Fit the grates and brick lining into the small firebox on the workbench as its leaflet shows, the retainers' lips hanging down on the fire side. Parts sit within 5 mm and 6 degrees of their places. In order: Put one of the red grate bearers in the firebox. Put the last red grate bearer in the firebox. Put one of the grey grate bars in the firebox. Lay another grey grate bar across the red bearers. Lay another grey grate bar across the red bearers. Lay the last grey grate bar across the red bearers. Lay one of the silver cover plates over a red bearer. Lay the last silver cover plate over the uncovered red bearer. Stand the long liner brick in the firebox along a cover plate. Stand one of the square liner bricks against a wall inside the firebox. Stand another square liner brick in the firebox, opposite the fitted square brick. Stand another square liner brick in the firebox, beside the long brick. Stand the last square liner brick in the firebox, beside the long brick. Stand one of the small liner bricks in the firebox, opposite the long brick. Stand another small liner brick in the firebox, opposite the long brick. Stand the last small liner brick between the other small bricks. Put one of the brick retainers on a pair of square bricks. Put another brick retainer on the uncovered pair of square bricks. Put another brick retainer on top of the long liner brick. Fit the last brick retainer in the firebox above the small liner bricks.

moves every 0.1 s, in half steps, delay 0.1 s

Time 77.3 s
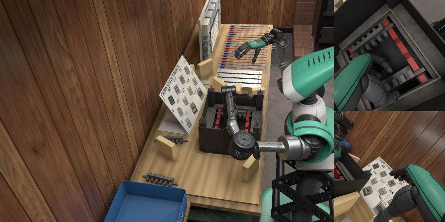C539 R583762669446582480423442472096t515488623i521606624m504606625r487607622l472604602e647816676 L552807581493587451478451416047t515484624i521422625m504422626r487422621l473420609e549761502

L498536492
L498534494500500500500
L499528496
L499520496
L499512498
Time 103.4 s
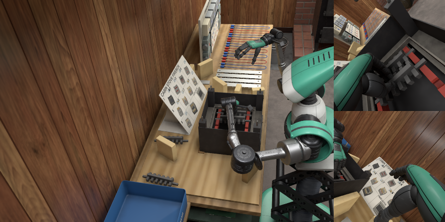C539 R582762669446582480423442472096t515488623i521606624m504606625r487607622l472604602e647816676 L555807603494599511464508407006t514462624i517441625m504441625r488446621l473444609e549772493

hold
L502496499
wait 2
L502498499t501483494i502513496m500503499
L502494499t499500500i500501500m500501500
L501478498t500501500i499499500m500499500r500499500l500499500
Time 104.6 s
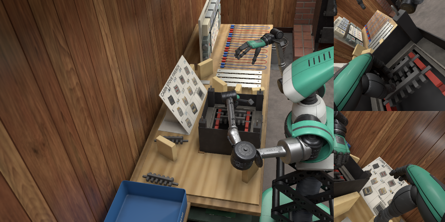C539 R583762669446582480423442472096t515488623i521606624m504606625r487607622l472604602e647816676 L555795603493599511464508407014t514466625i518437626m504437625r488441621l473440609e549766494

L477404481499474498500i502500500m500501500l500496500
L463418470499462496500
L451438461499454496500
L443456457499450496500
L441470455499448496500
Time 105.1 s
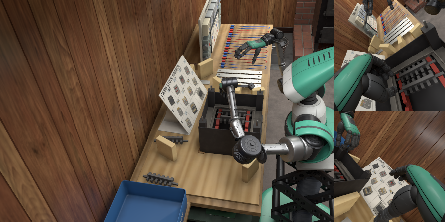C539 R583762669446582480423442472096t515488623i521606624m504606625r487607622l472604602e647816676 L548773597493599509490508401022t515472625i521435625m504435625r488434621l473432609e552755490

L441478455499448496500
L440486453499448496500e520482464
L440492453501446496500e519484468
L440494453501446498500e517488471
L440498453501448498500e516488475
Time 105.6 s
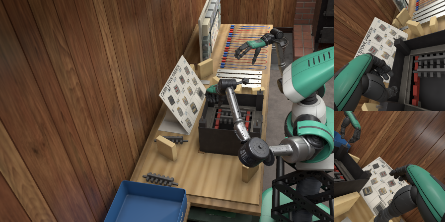C539 R583762669446582480423442472096t515488623i521606624m504606625r487607622l472604602e647816676 L532768585494600506537507408022t515472625i521435625m504435625r488434621l473432609e557750481

L440500453501448498500
L441504455501448496500
L441506455501448498500
L440506453501448498500
L440506453503446497500
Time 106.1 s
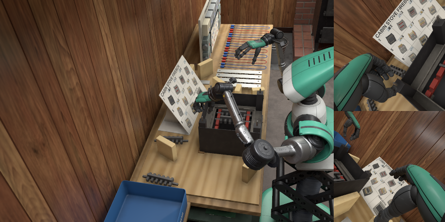C539 R583762669446582480423442472096t515488623i521606624m504606625r487607622l472604602e647816676 L516768572495600505576507436022t515472625i521435625m504435625r488434621l473432609e560748476

L440506453504446499500
L441508455502448499500e503490503
L441508455504448499500
L441508455504448499500
L440508453504448499500
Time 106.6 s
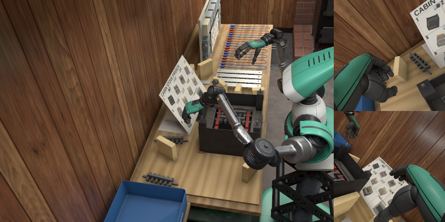C539 R583762669446582480423442472096t515488623i521606624m504606625r487607622l472604602e647816676 L500770560495600506598506480022t515472625i521435625m504435625r488434621l473432609e561747477

L440508453502448499500
L443510455502448501500
L443510455504448501500e492494525
L441512455504448501500e491494529
L440512453503446503500e488498534
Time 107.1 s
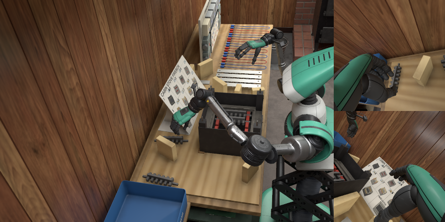C539 R583762669446582480423442472096t515488623i521606624m504606625r487607622l472604602e647816676 L484773548493600507596505527022t515472625i521435625m504435625r488434621l473432609e558746482

L441516455503446503500e485504539
L441520455503448503500e483506546
L443522455502448501500
L443526455503448503500
L443534457503448503500
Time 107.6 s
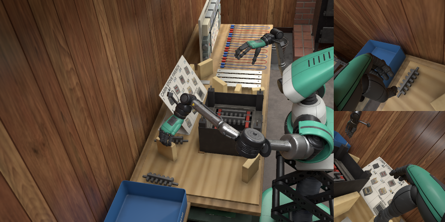C539 R583762669446582480423442472096t515488623i521606624m504606625r487607622l472604602e647816676 L469777535488599505572505569022t515472625i521435625m504435625r488434621l473432609e554747493

L446548460503452503500
L452560465501456504500
L469574477501470504500
L485582489501484502500
L495570495
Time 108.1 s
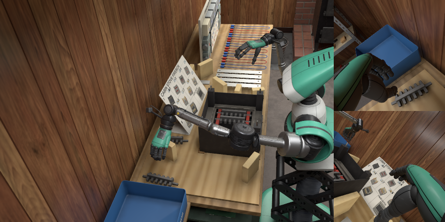C539 R583762669446582480423442472096t515488623i521606624m504606625r487607622l472604602e647816676 L456791526484599502539504592022t515472625i521434625m504435625r488434621l473432609e550756510

L500552500
L502528501
hold
hold
hold
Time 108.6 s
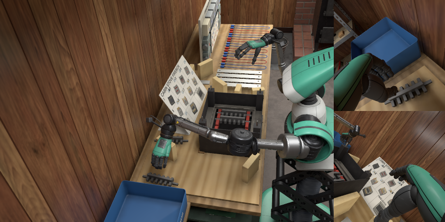C539 R583762669446582480423442472096t515488623i521606624m504606625r487607622l472604602e647816676 L455803525484599501536505593022t515472625i521434625m504435625r488434621l473432609e548762508

hold
hold
L500500500
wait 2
L498532499e498508501
L494568500498500501500e499522502
L494592500
L496596499
L498580499
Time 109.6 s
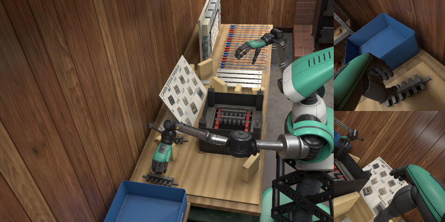C539 R583762669446582480423442472096t515488623i521606624m504606625r487607622l472604602e647816676 L454815525484599500536506593022t515472625i521434625m504435625r488434621l473432609e548766509

L500558500
L502536499
L502522499
L500510500
hold
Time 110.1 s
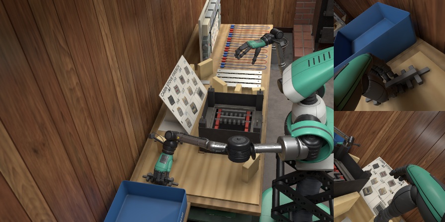C539 R583762669446582480423442472096t515488623i521606624m504606625r487607622l472604602e647816676 L454829525483599500536506593022t515472625i521434625m504435625r488434621l473432609e547773510

Lm501499501
hold
Lt500496500i500503500m500502501r500502500l500502500
Lt500494500i500505500m500504501r500504500l500505500
Lt500494500i500505500m500504500
Lt500499500i500506500m500505500r500504500l500504500
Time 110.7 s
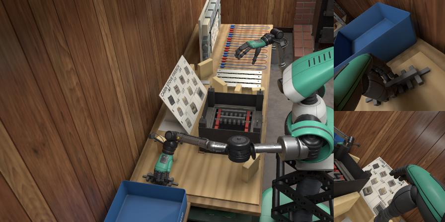C539 R583762669446582480423442472096t515488623i521606624m504606625r487607622l472604602e647816676 L454829525483599500536506593017t515469625i521438626m504437625r488436621l473436609e547773510

Li500506500m500505500r500504500l500504500
Li500506500r500504500l500504500
Li500506500m500504501r500504500l500504500
Li500501499m500504500r500504500l500504500
Lm500504500r500504500l500504500
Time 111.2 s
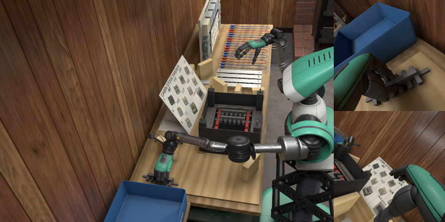C539 R583762668446582480423442472096t515488623i521606624m504606625r487607622l472604602e647816676 L454829525483599500536506593011t515469625i521445626m504443625r488442621l473442609e547773510

Li500500499m500505500r500504500l500505500
Lt501491498i500506499m500501500r500506500l500505500
Lt502478493i499512496m500503498r500502499
Lt504468486i499517493m500506496r500504498
Lt504466485i499518492m500507496r501506497
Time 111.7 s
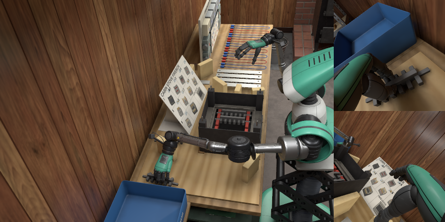C539 R583762669446582480423442472096t515488623i521606624m504606625r487607622l472604602e647816676 L454829525483599500536506593007t515467624i521446626m504445624r487445622l472448609e547773510

Lm500508496r501505498l501502499
hold
Li502519492
Ll500501500
hold
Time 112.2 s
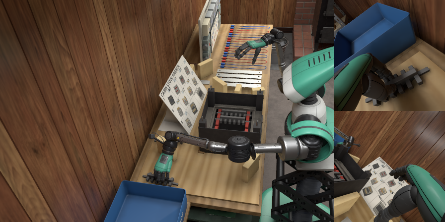C539 R583762669446582480423442472096t515488623i521606624m504606625r487607622l472604602e647816676 L454829525483599500537506593006t515467624i522446626m503445624r488445622l473448609e547773509

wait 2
L499500502
L499492502
L499478502
L501460504i493519490m501507497l498501500
L501430502
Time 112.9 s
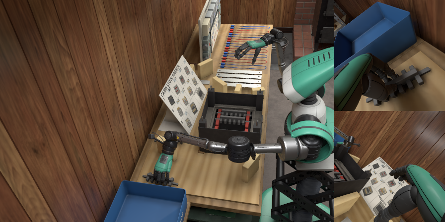C539 R582762668446582480423443472096t515488623i521606624m504606625r487607622l472604602e647816676 L454829525484599500536505593006t515467625i526447626m503446624r488445622l473449609e547773509

L504398499501500502500
L506382500501502502500i495520490r500505498l501501500e504448499
L506378500501504502500e505444503
L510382506500510500500e511446495
L517384510500520500500e510444477
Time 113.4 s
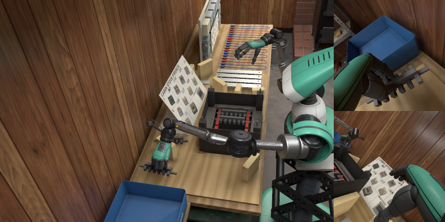C539 R582762668446582480423442472096t515488623i521606624m504606625r487607622l472604602e647816676 L454806525483599501538506593006t515467624i522446626m504446625r487446622l473450609e548762509

L529390517500530500500e519446452
L540398521500536500500e520452441
L551410528500542500500e526456433
L556426533500548500500e526464433
L559438536500552500500e523474438
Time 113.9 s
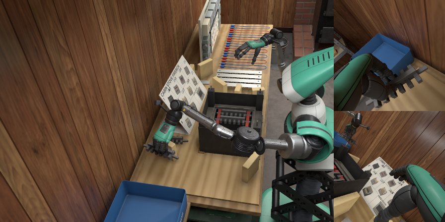C539 R582762668446582480423443472096t515488623i521606624m504606625r487607622l472604602e647816676 L462780530484599505561506579006t515467624i521446626m504446625r487447621l473450609e553750497

L561450538500552500500e524486440
L562456540502552499500e523490446
L564464539502552499500e520498451
L564470539500554500500e521502453
L564472541500554500500e517502463
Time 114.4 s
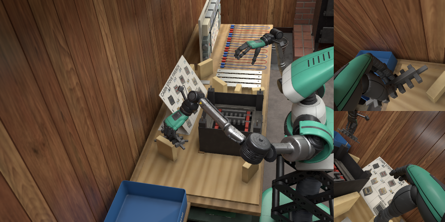C539 R582762669446582480423443472096t515488623i521606624m504606625r487607622l472604602e647816676 L477769541488599512591506542006t515467624i521446626m504446625r487447621l473450609e559746481

L562478542501554498500e514506467
L562480542502554499500e511508472
L562482542500554500500e512508474
L564486541500554500500e508508482
L562484542502554499500t503468485m501506497r501505498e504512484
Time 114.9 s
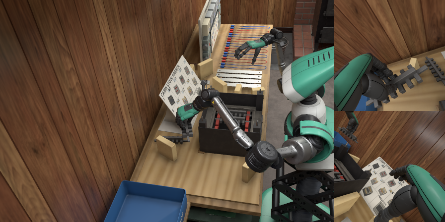C539 R582762669446582480423443472096t515488623i521606624m504606625r487607622l472604602e647816676 L494765552494599516600507494006t515467624i521446626m504446624r487447621l473450609e562748473

L562486542501554498500e503510489
L562486542499554498500e502506493
L562486542500554500500e498508499
L562484542502554499500e495506503
L562486542501554498500
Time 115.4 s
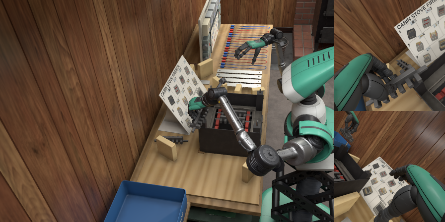C539 R582762669446582480423443472096t515488623i521606624m504606625r487607622l472604602e647816676 L510763563502599516585507447006t515467624i521445626m504446625r487448621l473450609e563750470

L562488542499554498500
L563492544499554498500
L563496544502556499500
L563498544502554499500
L563502544501554498500e480508534
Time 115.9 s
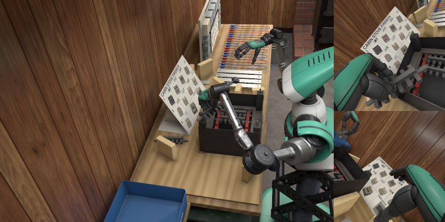C539 R582762669446582480423443472096t515488623i521606624m504606625r487607622l472604602e647816676 L527762574510599513549506413006t515467624i521445626m504446625r487448621l473450609e560752474

L563508544499554498500e480508536
L561518542499554498500e480512536
L558530541499552498500
L555544537502548499500
L550562533500544500500
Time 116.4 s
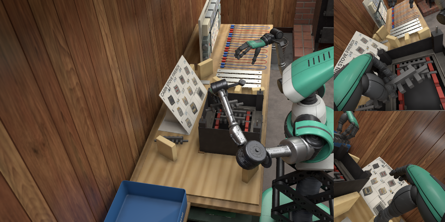C539 R582762669446582480423442472096t515488623i521606624m504606625r487607622l472604602e647816676 L543767585515599507502506400006t515467624i521445626m504446625r487448621l473450609e554755484

L535582524499534498500e485542521
L520594513499522498500e491544504
L509594504500510500500e496546491
L502582499e499538488
L501564498t502468486i498522489m500505498e501526489
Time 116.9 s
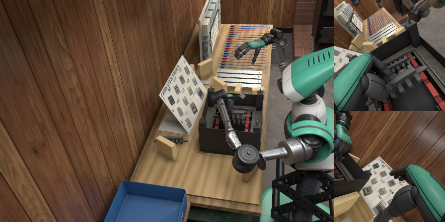C539 R582762669446582480423443472096t515488623i521606624m504606625r487607622l472604602e647816676 L551790590517599502475506403006t515467624i521445626m504446625r487448621l473450609e551767488

L501544498e502518491
L502520499e501510496
Le500502500
hold
hold
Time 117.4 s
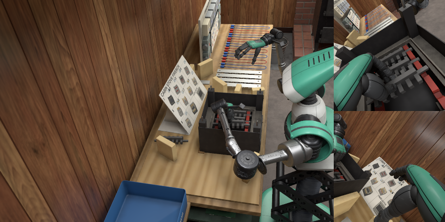C539 R582762669446582480423442472096t515488623i521606624m504606625r487607622l472604602e647816676 L551802590517599503476507403006t515467624i522446626m504446625r487447622l473450609e551772486

hold
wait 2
L504492499
Lt503468486i497523489r501506497
hold
hold
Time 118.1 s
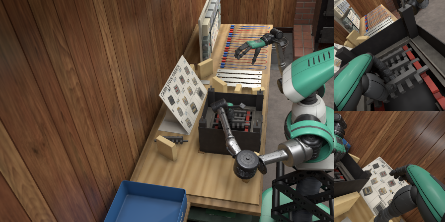C539 R582762669446582480423442472096t515488623i521606624m504606625r487607622l472604602e647816676 L551802590517599502476507403006t515467624i521446626m504446625r487447621l473450609e551772486

L502498501498506501500
L503504505496510501500
L505504505496512501500
L505502503499508502500
L502504501499504502500
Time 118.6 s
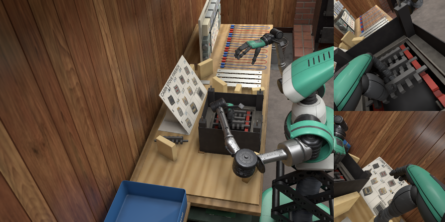C539 R582762669446582480423442472096t515488623i521606624m504606625r487607622l472604602e647816676 L552804591516599499469505405006t515467624i520446626m504446625r488448621l473450609e550772488

L502508499
L502510499r501504498
L500508500
L500506500
L500502500
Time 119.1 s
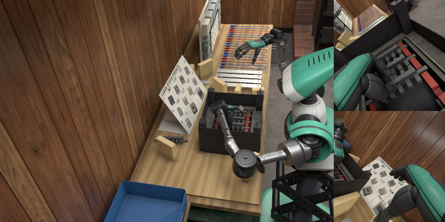C539 R582762669446582480423442472096t515488623i521606624m504606625r487607622l472604602e647816676 L552808591516599499468504405006t514467624i520446626m504446625r488447621l473450609e550774489

L502498499
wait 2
L502498499t501483495i500512495m500503499r500502499
L502494499t501500500i500501500m500501500r500501500
L502478499t500501500i500499500m500499500r500499500l500499500e500484500
L501458498t500501500i499498500m500498500r500498500l500498500e500476500
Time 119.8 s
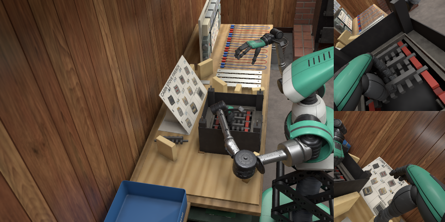C539 R583762669446582480423442472096t515488623i521606624m504606625r487607622l472604602e647816676 L552808591516599499468504405009t514469625i521445626m504446625r488447621l473450609e550773489

L497436497t500501500i499497500m500497500r500497500l500497500e501468502
L490420494500498500500t500504500i500491500m500493500r500491500l499490500
L479408489501496502500t501505499i501490499m500491500r500491500l499485500
L464404482499494504500t501502499m500492500r500491500
L455402479500492506500l500492500
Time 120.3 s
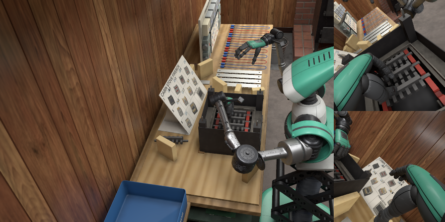C539 R583762669446582480423442472096t515488623i521606624m504606625r487607622l472604602e647816676 L549791590515599500470504405019t514472625i520438626m504439625r488439621l472440609e550766490

L450404476500492506500t500499500i500499500e507456504
L447408472500492506500e508456506
L443410471500492506500e508456514
L441410472500492506500e507458521
L441410472500490506500e510450524
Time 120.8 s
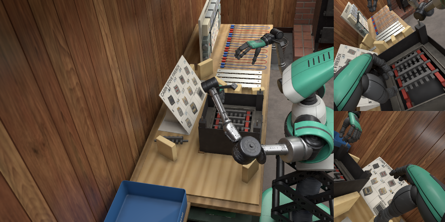C539 R583762669446582480423442472096t515488623i521606624m504606625r487607622l472604602e647816676 L536766583510600500477503403023t515472624i521434625m504434625r488434621l473432609e552756492

L443414471498490507500
L444412473498490509500
L446418475498492509500
L451428478500492506500
L463442483499494504500
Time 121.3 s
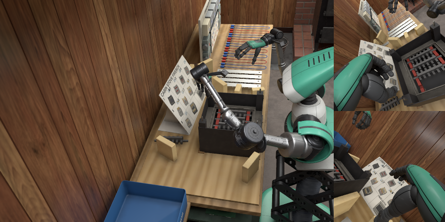C539 R583762669446582480423442472096t515488623i521606624m504606625r487607622l472604602e647816676 L520743576504600501485501401023t515472624i521434625m504434625r488434621l473432609e555743501

L472458487499496504500
L484478494
hold
L500500500
hold
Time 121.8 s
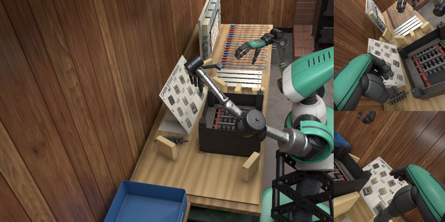C539 R583762669446582480423442472096t515488623i521606624m504606625r487607622l472604602e647816676 L514734573501600500488501401023t515472624i521434625m504434625r488434621l473432609e558737509

hold
hold
L500500500
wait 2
R500504500 L498506501e495510503
R498520501e498518501 L496522501e482540511
R496538501499500498500e495536503 L494540502499500498500e470570518
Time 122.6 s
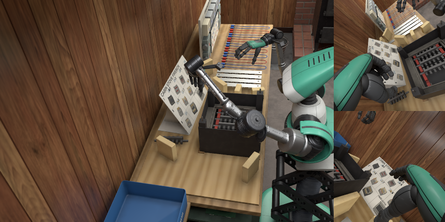C539 R583762669446582480423442472096t515488623i521606624m504606625r487607622l472604602e647818676 L514735573501600500488501401023t515472624i521434625m504434625r488434621l473432609e556740510

R494552502e490550503 L494554502e465588517
R494556502e490556501 L496560501e465592515
R498552501e490554501 L500552500e469584516
R504542499e489546505 L504542499e476572519
R506536498e488542509 L506534498e480560518
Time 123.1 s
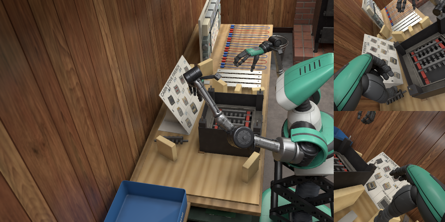C539 R581775669447582480423443472096t515488623i521606624m504606625r487607622l472604602e645829676 L512748574502600500488501401023t515472624i521434625m504434625r488434621l473432609e549760513

R506526498e488534516 L506526498e485546512
R504510499501500502500e489518515 L508508498e493520506
R503498497 L508496498
L506492498501500502500
hold
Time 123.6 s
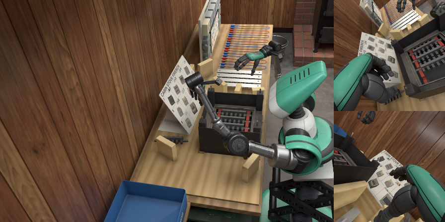C539 R582780669446582480423442472096t515488623i521606624m504606625r487607622l472604602e642836679 L513753573502600500488500401023t515472624i521434625m504434625r488434621l473432609e546769515

hold
L484524508e495504495
L470544518498500499500e497510490
L457556524e497508497
L450558530
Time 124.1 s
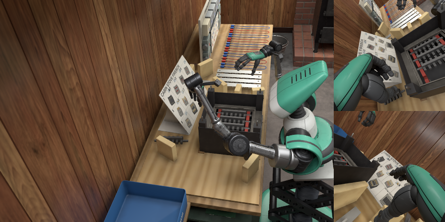C539 R583781669446582480423442472096t515488623i521606624m504606625r487607622l472604602e642836679 L511757575501600500488500401023t515472624i521434625m504434625r488434621l473432609e545770514

L442564538
L436574541e500508533
L434578540
L437580535
L444588533501500502500
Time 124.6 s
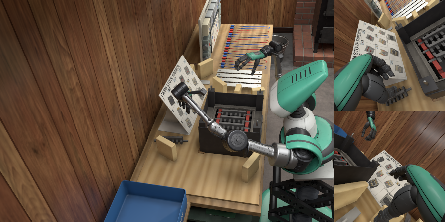C539 R583781669446582480423442472096t515488623i521606624m504606625r487607622l472604602e642836678 L495775584502600499488500401023t515472624i521434625m504434625r488434621l473432609e545771522

L450592531
L459598525
L468598519
L476594512
L484586508
